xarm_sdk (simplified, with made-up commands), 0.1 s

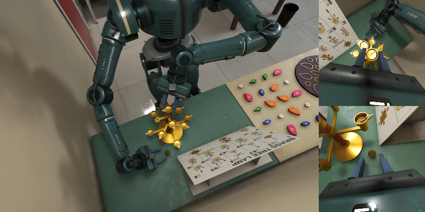R 517 -271 60, -7 70 -71, 99 10 0, 43. L 412 -177 306, 36 -41 -84, -75 -66 0, 32. Base. Camera 691 -263 913, -45 8 -89, 36 93 -9
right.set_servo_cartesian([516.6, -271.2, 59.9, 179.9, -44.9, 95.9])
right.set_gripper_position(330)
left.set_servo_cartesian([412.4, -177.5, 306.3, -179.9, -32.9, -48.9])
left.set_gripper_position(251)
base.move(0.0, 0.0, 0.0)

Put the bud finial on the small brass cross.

right.set_servo_cartesian([516.6, -271.0, 59.9, 179.9, -44.9, 95.9])
left.set_servo_cartesian([399.4, -206.6, 284.3, -180.0, -33.1, -48.9])
left.set_gripper_position(6)
